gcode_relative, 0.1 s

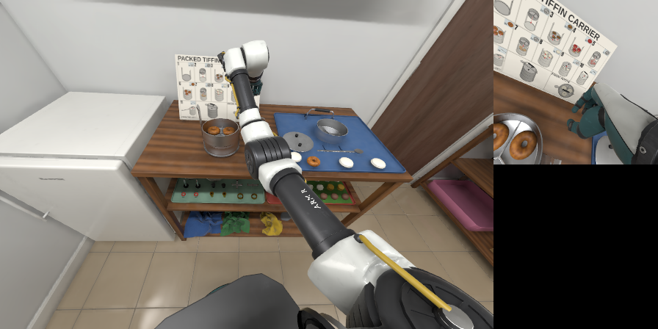R 736 -332 173, 4 9 -100, 84 -54 -1, 6, tips 15 30 124, 16 59 124, 6 43 73, -10 40 65, -21 39 59. Base. Head -25 40. Camera 137 -40 507, 60 -32 -74, -42 -91 6

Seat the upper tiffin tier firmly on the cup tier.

G91 G1 X8.3 Y18.4 Z-7.9 A0.1 B0.0 C2.1 S0.0
M100 (thumb) 0.2 8.5 -2.0
M100 (index) 1.0 -7.5 -2.3
M100 (middle) 1.0 0.0 -2.6
M100 (ring) 0.0 0.0 -1.9
M100 (little) 0.0 1.0 -2.4
